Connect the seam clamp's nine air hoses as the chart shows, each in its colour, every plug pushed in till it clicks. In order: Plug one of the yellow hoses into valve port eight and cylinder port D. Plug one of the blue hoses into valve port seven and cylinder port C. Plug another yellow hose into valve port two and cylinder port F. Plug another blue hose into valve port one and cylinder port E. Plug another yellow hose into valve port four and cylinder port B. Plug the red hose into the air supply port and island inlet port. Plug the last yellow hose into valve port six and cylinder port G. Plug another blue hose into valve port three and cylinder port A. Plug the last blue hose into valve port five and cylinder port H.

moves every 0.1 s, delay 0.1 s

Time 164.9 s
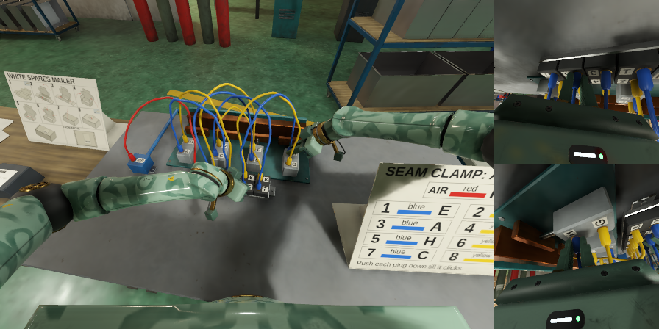C552 R539627361447581525459501409014e603549294 L498632329537580547422499563014e408581287 E500552

hold
hold
R501501500
R500500500
hold
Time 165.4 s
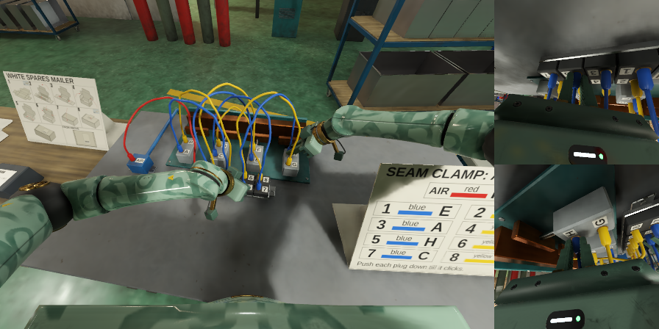C552 R539627361447582524460501409014e603549294 L498632329536581546422500563014e408580286 E500552

hold
hold
hold
R500500500500500500513 L500501500500500500513
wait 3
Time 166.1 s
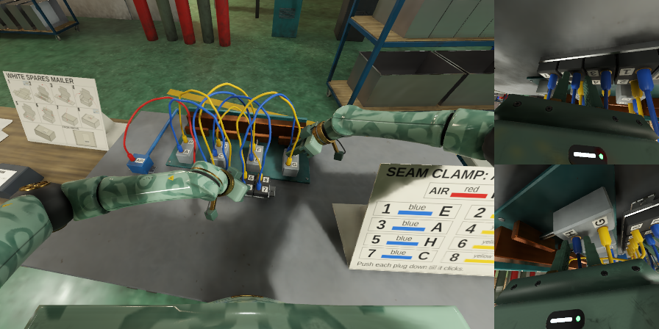C552 R539627361447582524460500409027e603549294 L498632329536581546422500563027e408581286 E500552

R504496498 L497495496499500500500
R510489495500500499500 L493489491
R518475491 L488477485
R525459489499500500500 L483462478
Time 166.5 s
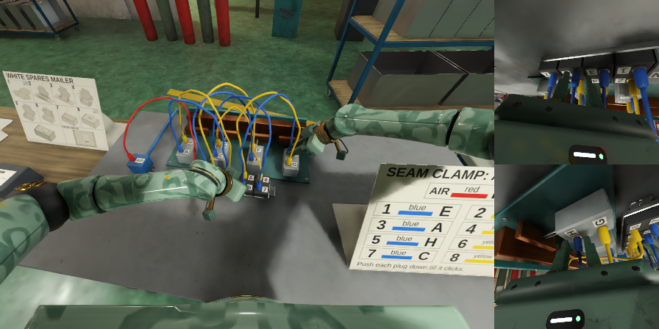C552 R541625360448582524459501409027e605547293 L497630327536582545422500563027e406579286 E500552

R529448484498499498500e527467480 L479450474499500501500
R529443479496496493500e522460480 L478444475
R527444471494493487500e516457481 L480441478499501501500
R526447462492490481500 L483439482498503502500
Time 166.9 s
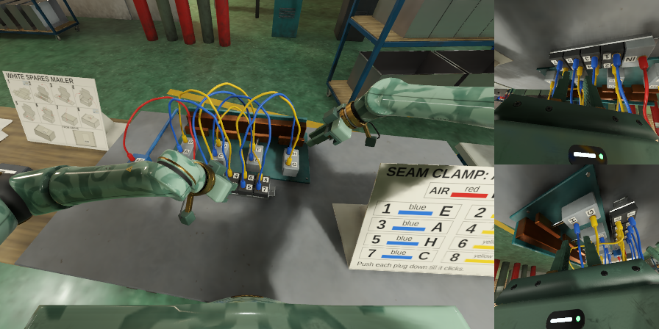C552 R553605354451585521461500408027e616533285 L488610318536582544422500563027e396570286 E500552

R526450455491488477540 L486437487496504503500
R526451452492487475540 L489435493495505504500
R526451453493486474540e500464483 L490434497495507505500
R526451454494486473523e497465483 L488435498494509506500
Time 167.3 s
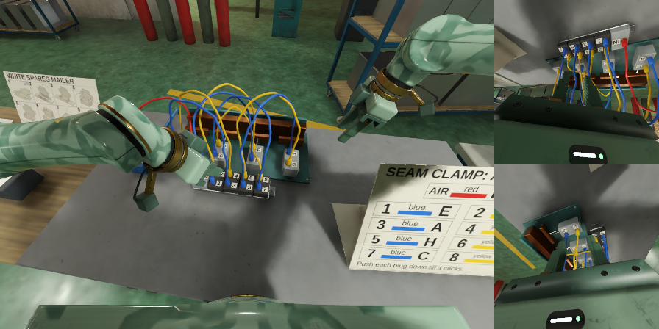C552 R564583336477597506476501403057e620516276 L482584312535585539426500567027e391550289 E500552

R525454458495488474500 L479444499492512508500
R521459464496490478500 L466459499490517512500
R515469473497492483500 L456475500489520514500
R510480483498495489500e498489493 L451489501489521516500
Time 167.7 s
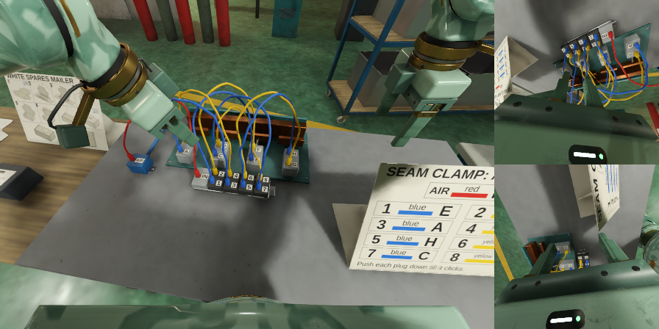C552 R574563319512599500494501400080e619502268 L472560312530593524439500579027e388531287 E500552

R506489491499497494500e500499499 L449497502490521517540
R503496496499499497500 L448500503491521518540
L447500503493520519535
L447499504495520520500e493484488
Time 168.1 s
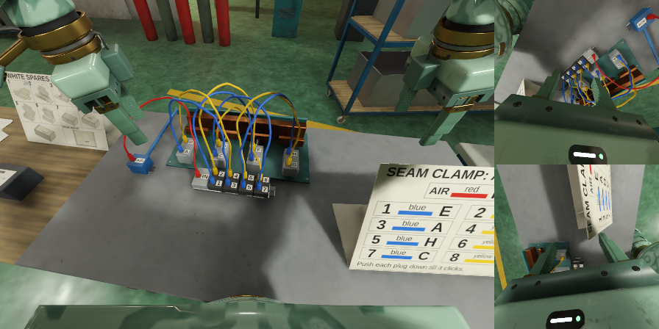C552 R577558314522598500499500400080e619500266 L451558313511599503466501594067e383526281 E500552

L451499504497519519500e494481487
L458499504498516516500e495479486
L468499503499512512500e496486489
L479499502499508508500e498490493
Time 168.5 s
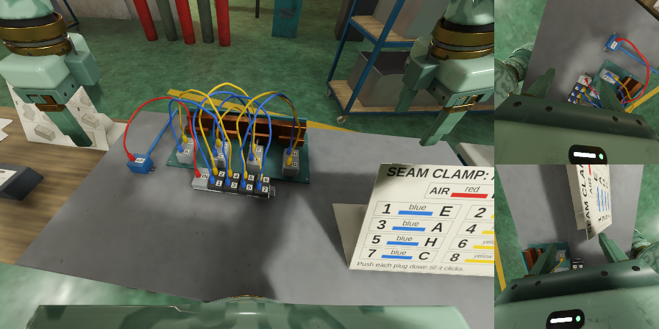C552 R577558314523597499499499400080e618499266 L430558315486599498493501600080e380519275 E500552

L489499501500505505500
L496499501
hold
hold
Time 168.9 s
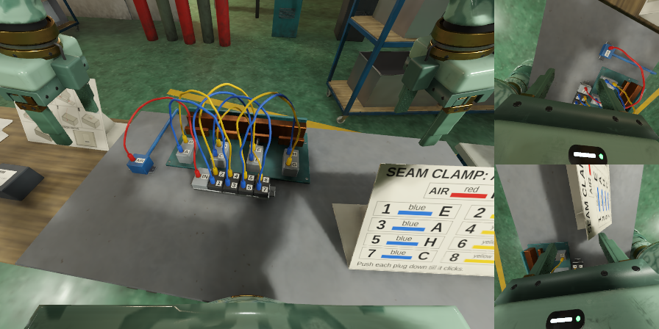C552 R577558314523597499499499400080e618499266 L425558316478598499501501600080e379517273 E500552

hold
hold
hold
hold
